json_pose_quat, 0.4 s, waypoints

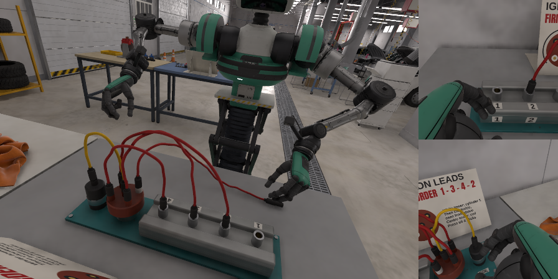R 487 -335 256, 40 53 -75, 80 -61 0, 25, tips 15 27 124, 24 67 126, 6 67 125, -10 40 66, -21 39 60. L 503 166 133, 22 -56 -80, -94 -34 -2, 32, tips 15 -23 124, 24 -71 125, 6 -71 126, -10 -40 65, -21 -38 59. Base. Camera 992 69 523, -86 -19 -48, -28 95 11
{"right": {"position": [0.487, -0.335, 0.256], "rotation": [0.158, -0.839, -0.415, -0.316], "gripper": 0.025, "thumb": [0.015, 0.027, 0.124], "index": [0.024, 0.067, 0.126], "middle": [0.006, 0.067, 0.125], "ring": [-0.010, 0.040, 0.066], "little": [-0.021, 0.039, 0.060]}, "left": {"position": [0.503, 0.166, 0.133], "rotation": [0.176, 0.774, -0.547, 0.264], "gripper": 0.032, "thumb": [0.015, -0.023, 0.124], "index": [0.024, -0.071, 0.125], "middle": [0.006, -0.071, 0.126], "ring": [-0.010, -0.040, 0.065], "little": [-0.021, -0.038, 0.059]}, "base": [0.000, 0.000, 0.000]}

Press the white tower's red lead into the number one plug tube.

{"right": {"position": [0.487, -0.335, 0.257], "gripper": 0.024, "thumb": [0.016, 0.027, 0.124], "middle": [0.006, 0.067, 0.126], "little": [-0.021, 0.039, 0.059]}, "left": {"position": [0.459, 0.188, 0.123], "rotation": [0.118, 0.757, -0.624, 0.155], "thumb": [0.016, -0.023, 0.124], "index": [0.024, -0.070, 0.125], "middle": [0.007, -0.070, 0.126], "ring": [-0.010, -0.040, 0.066], "little": [-0.021, -0.038, 0.060]}}
